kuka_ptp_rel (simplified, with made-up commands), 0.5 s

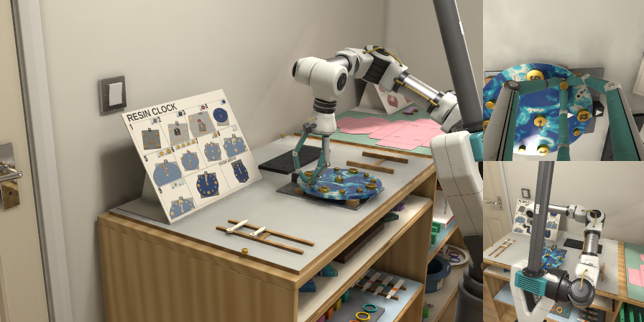R joints 137 -1 -89 91 -72 90 -62, 461 193 896, 15 1 -99, 89 -43 13, 11, tips 0 -11 199, 10 6 199, -11 6 199. Torso joints 119. Base. Camera -315 1467 1418, 60 -74 -30, -78 -63 0

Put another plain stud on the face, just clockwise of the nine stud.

PTP_REL {A1 -0.36, A2 0.09, A3 -0.25, A4 0.38, A5 -0.36, A6 -0.32, A7 0.20}
GRIP(0.0)
